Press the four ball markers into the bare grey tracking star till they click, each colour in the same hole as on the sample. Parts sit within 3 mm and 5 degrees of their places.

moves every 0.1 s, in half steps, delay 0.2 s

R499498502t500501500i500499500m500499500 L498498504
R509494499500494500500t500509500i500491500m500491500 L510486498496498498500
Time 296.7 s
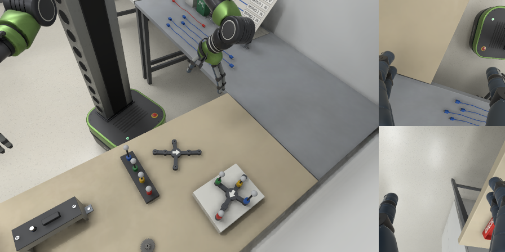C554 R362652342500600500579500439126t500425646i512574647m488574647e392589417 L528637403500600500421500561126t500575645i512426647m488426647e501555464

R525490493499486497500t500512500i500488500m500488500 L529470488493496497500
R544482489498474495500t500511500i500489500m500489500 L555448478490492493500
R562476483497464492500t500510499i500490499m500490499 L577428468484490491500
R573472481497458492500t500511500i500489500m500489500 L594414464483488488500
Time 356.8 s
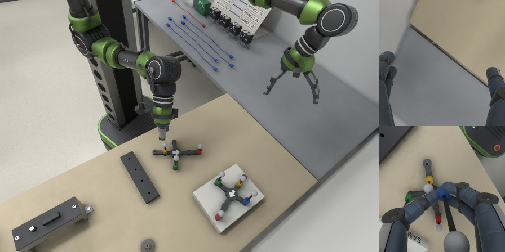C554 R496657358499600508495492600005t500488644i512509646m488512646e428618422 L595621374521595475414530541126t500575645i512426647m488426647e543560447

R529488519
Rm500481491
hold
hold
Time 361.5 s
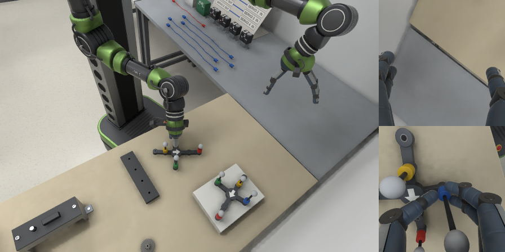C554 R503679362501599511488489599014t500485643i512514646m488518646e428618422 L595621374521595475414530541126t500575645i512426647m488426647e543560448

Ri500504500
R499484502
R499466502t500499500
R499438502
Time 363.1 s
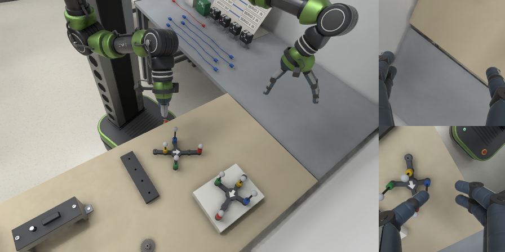C554 R490645372501599511488490599037t500472645i512527646m488527646e419618428 L595621374521595475414530541126t500575645i512426647m488426647e543560447

hold
hold
hold
hold
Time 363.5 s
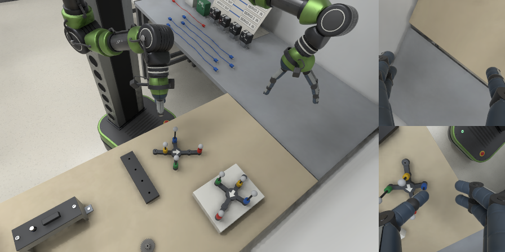C554 R489645373501599511488489599037t500472645i512527646m488527646e418618428 L595621374521595475414530541126t500575645i512426647m488426647e543560447

hold
hold
R499500502
hold
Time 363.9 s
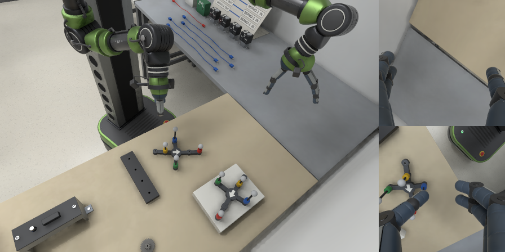C554 R489645373501599511488489599037t500472645i512527646m488527646e418618428 L595621374521595475414530541126t500575645i512426647m488426647e543560447

hold
hold
hold
hold
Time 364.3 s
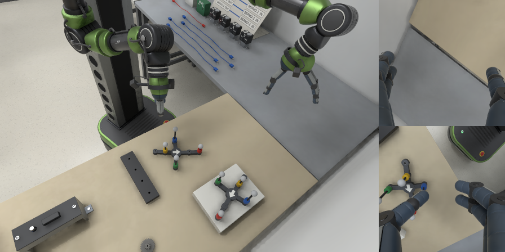C554 R489645373501599511488489599037t500472645i512527646m488527646e418618428 L595621374521595475414530541126t500575645i512426647m488426647e543560447

done
